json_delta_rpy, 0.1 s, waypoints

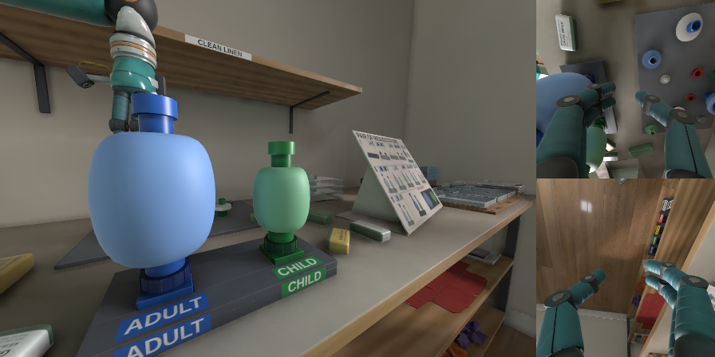R 431 -336 127, 0 0 -100, 55 84 0, 56, tips 0 -37 146, 12 36 147, -12 36 147. L 423 314 190, 0 0 -100, 82 57 0, 27, tips 0 22 146, 12 -22 147, -12 -21 147. Base. Camera 181 24 183, 96 26 -11, 26 -97 0

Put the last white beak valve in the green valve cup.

{"right": {"position": {"x": 0.5, "y": -0.4, "z": 0.0}, "rotation": {"roll": -0.2, "pitch": 0.1, "yaw": 0.7}, "thumb": {"thumb_x": 0.0, "thumb_y": 0.1, "thumb_z": -0.9}, "index": {"index_x": 0.0, "index_y": 0.3, "index_z": 0.3}, "middle": {"middle_x": 0.0, "middle_y": 0.1, "middle_z": 0.3}}, "left": {"position": {"x": 62.3, "y": 37.6, "z": -70.0}, "rotation": {"roll": 0.0, "pitch": -0.2, "yaw": -1.5}, "thumb": {"thumb_x": 0.0, "thumb_y": 0.1, "thumb_z": 0.0}, "index": {"index_x": 0.0, "index_y": -0.1, "index_z": -0.1}, "middle": {"middle_x": 0.0, "middle_y": 0.1, "middle_z": -0.1}}, "base": {"forward": 0.0, "left": -0.1, "turn_left": 0.0}}
